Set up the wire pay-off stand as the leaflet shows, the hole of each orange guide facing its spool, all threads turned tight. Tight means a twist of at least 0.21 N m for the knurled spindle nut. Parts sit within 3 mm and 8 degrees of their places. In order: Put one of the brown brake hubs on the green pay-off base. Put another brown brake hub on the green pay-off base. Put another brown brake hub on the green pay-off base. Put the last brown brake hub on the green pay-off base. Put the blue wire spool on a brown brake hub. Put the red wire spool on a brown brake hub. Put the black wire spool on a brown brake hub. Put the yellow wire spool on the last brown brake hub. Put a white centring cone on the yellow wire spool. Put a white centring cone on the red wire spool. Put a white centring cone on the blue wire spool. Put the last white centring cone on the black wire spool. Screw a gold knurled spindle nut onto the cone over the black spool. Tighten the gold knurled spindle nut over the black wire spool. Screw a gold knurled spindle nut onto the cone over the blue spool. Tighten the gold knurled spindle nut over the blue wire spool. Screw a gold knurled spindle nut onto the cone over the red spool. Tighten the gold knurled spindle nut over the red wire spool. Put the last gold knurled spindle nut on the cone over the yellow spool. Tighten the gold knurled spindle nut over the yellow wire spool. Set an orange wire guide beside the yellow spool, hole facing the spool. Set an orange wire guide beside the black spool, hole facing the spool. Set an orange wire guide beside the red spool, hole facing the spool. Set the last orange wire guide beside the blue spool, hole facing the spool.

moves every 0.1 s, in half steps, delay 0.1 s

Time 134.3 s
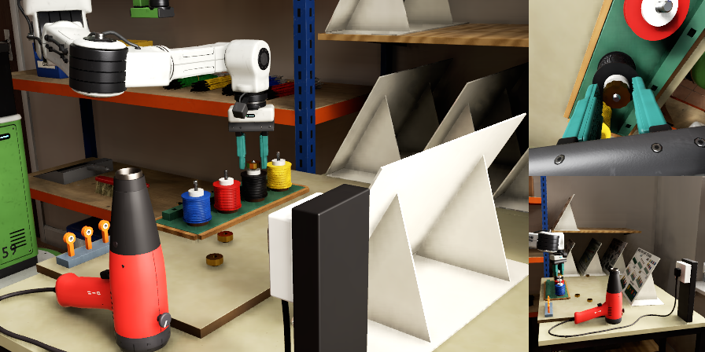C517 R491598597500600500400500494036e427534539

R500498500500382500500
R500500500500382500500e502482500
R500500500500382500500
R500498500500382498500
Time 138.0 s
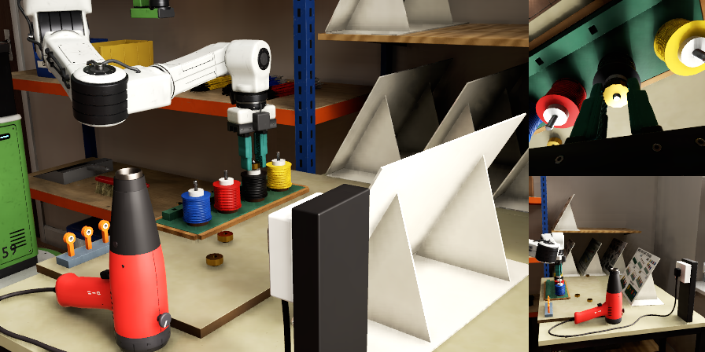C517 R491598597500600500587500549026e426547541

R498500500502610500500
R498500502500570500500
R500500502500528500500
hold
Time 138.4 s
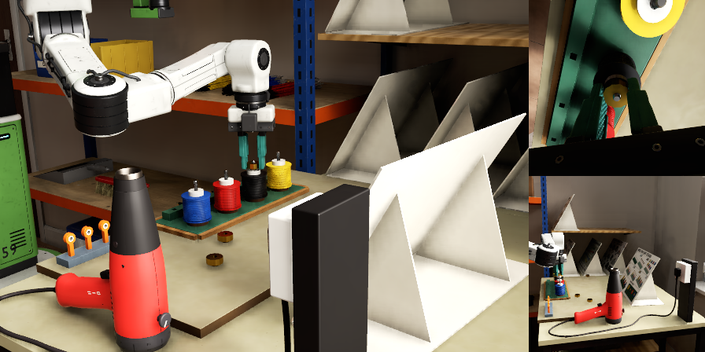C517 R491598597500600500599500488026e426552542

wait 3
R498500500500498500510
hold
R500500500500500500500
hold
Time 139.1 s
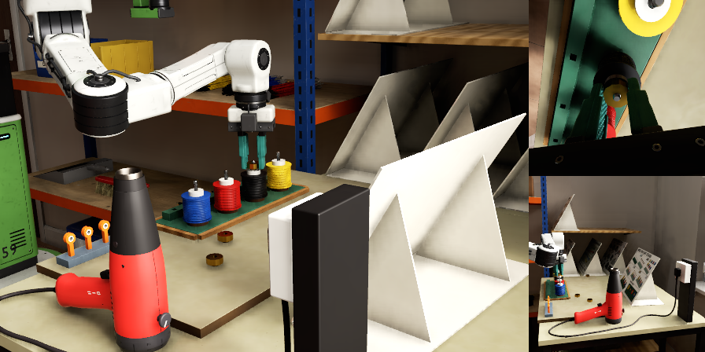C517 R491598597500600500599500487026e426552542

hold
hold
R498498500500474500500e502488498
R498498500500428500500
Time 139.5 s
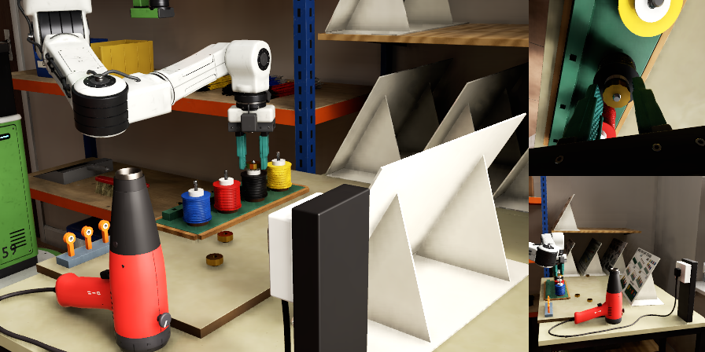C517 R491598597500600500599500487036e426552542

R500500500500396500500e503474494
R500500500500384500500
R500498500500382500500
R500498500500382500500e501474494
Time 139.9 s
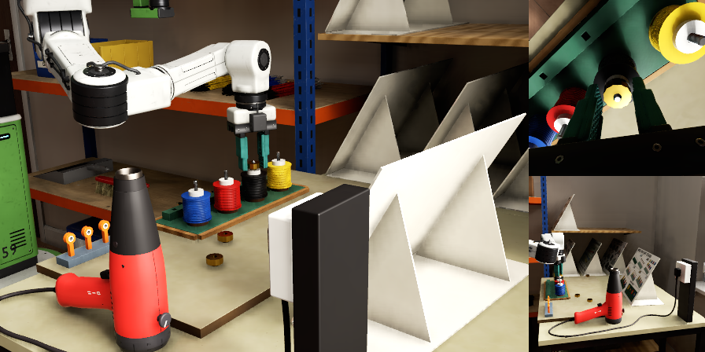C517 R491598597500600500587500550036e426547541

R500500502500384500500
R500500500500384500500
R500500500500382500500e501480496
R500498500500382500500
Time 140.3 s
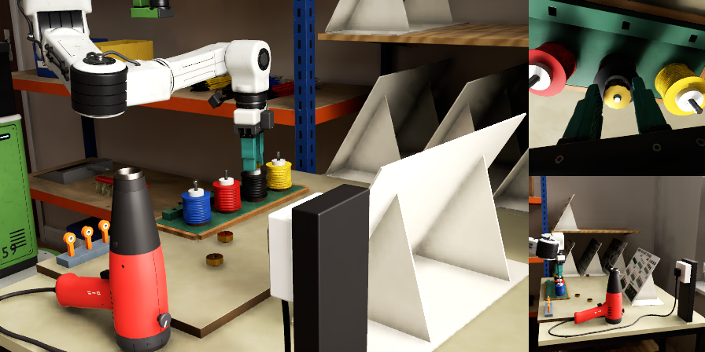C517 R491598597500600500519500598036e426543540

R500498500500382500500e501478496
R500500502500382500500
R500500500500382500500e501476496
R500500500500382500500
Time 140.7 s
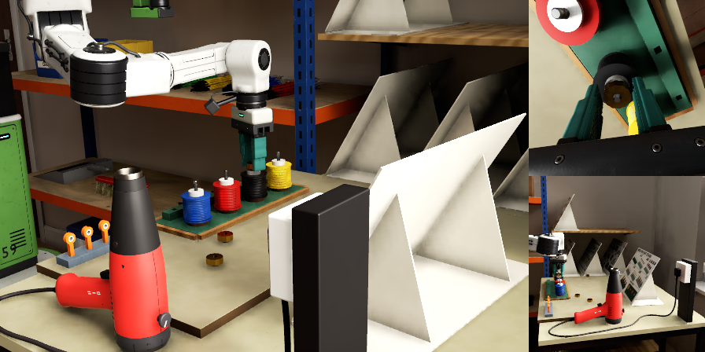C517 R491598597500600500438500579036e427539539

R500498500500382498500
R500498502500382498500e500482498
R498498500498384500500
R498498500498384500500
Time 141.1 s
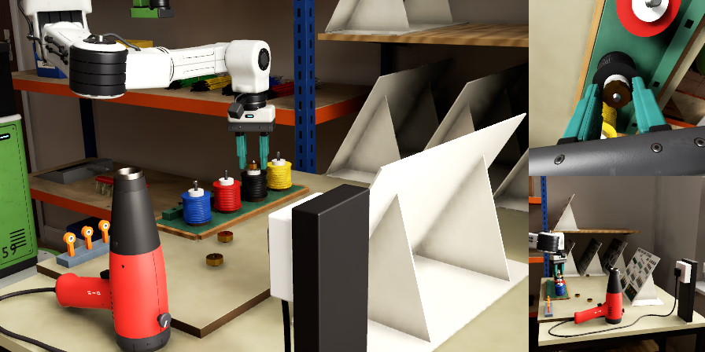C517 R491598597500600501400500504036e427535539

R500500500500382500500e502486500
R500500500500382500500
R500500500500382500500e502484500
R500500500500382500500
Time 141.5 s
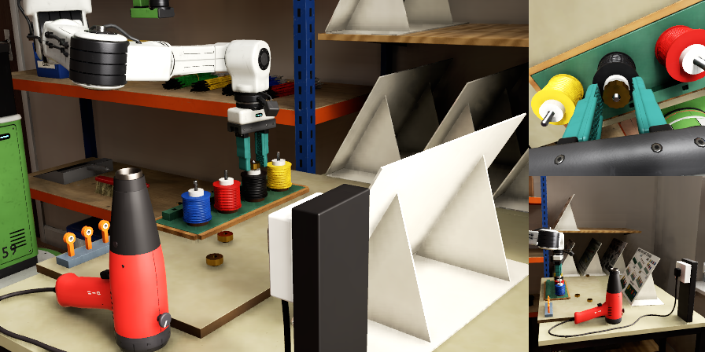C517 R491598597500600500431500428036e428531539

R500498500500408500500
R500498500500454500500
hold
hold
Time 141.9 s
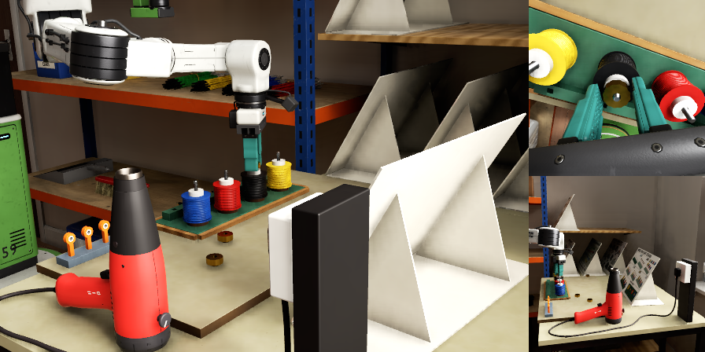C517 R491598597500600500487500401036e428529539

R500500500500500500464
hold
hold
hold
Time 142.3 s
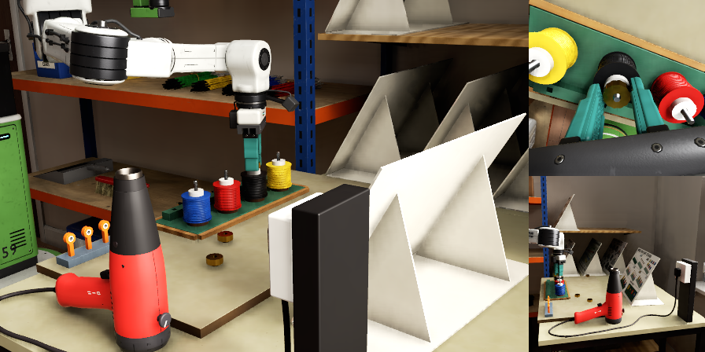C517 R491598597500600500488500401029e428529539

hold
hold
R498500500500508500500
R498500500500548500500e500498500
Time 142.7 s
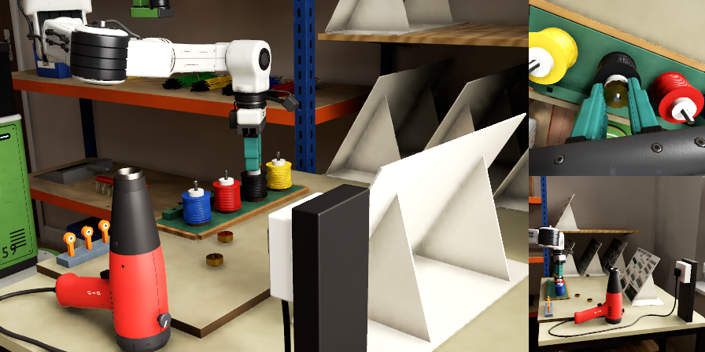C517 R491598597500600500487500401026e428529539

R498500500500592500500
R500500500500614500500
R500500500500618500500
R500500500500620500500e498512500
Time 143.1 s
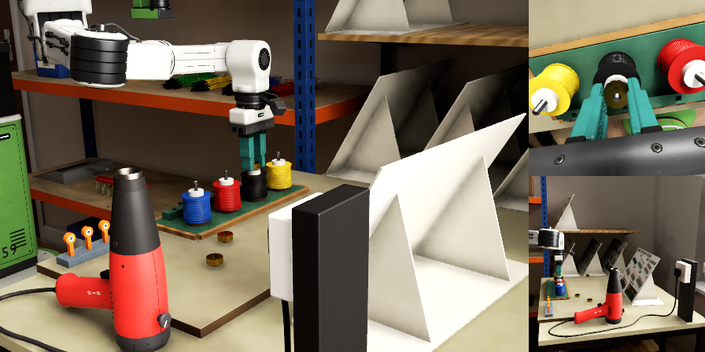C517 R491598597500600500430500429026e428531539

R498500500500620500500
R498500500500618500500
R498500500500618500500e496516499
R498500500500620500500
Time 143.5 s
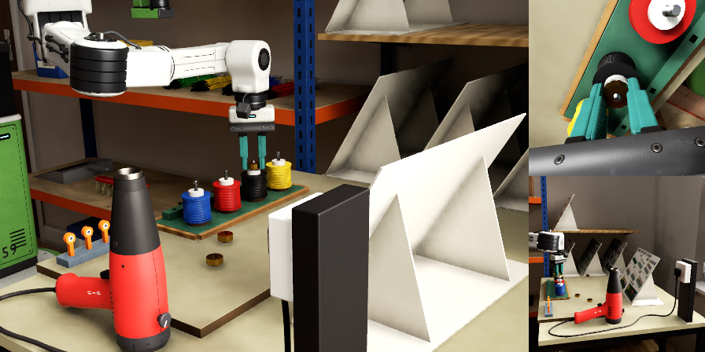C517 R491598597500600500400500507026e427534539

R498500500500620500500
R498500500500618500500e498520502
R498500500500618500500
R498500500500618500500e498518502
